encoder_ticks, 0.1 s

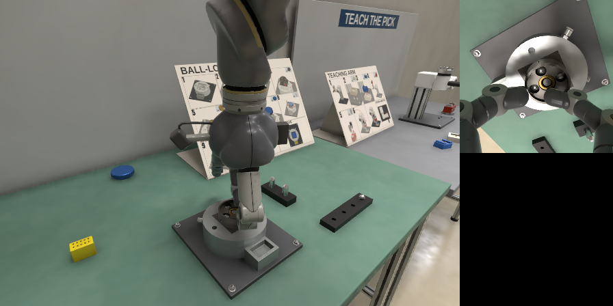R joints -26 36 -15 114 7 37 5, 538 112 70, 0 0 -100, 97 -26 1, 17, tips 0 -21 157, 30 122 160, 0 19 161, -30 119 162. Torso joints 783. Base. Camera 232 264 337, 83 -35 -43, -39 -92 1
1751,2456,1876,3346,2125,2468,2109,17,0,-21,157,30,122,160,0,19,161,-30,119,162,783,0,0,2048

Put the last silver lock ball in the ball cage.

1751,2456,1876,3346,2125,2468,2109,17,0,-21,158,30,125,157,0,19,160,-30,127,155,783,0,0,2048
